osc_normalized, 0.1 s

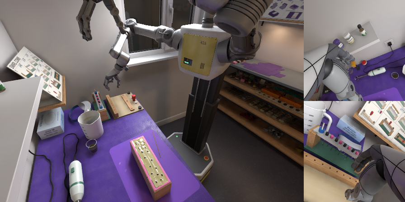R 484 -445 146, 0 -1 -100, 94 -33 1, 55, tips 13 16 134, 25 88 135, 7 86 135, -11 44 71. L 675 -6 606, 0 0 -100, -100 0 0, 104, tips 9 10 133, 25 -112 135, 6 -113 135, -11 -113 131. Base. Camera 893 461 687, -54 -61 -58, -74 67 -1

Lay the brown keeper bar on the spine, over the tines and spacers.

[-0.081, 0.055, -0.100, -0.002, 0.003, 0.035, 0.22, 0.000, 0.000, 0.000, 0.000, 0.000, 0.000, 0.000, 0.000, 0.000, 0.000, 0.000, 0.000, 0.000, 0.000, 0.000, 0.000, 0.000, 0.000, -1.00, 0.000, 0.000, 0.000, 0.000, 0.000, 0.000, 0.000, 0.000, 0.000, 0.000, 0.000, 0.000, 0.000, 0.000, 0.000]
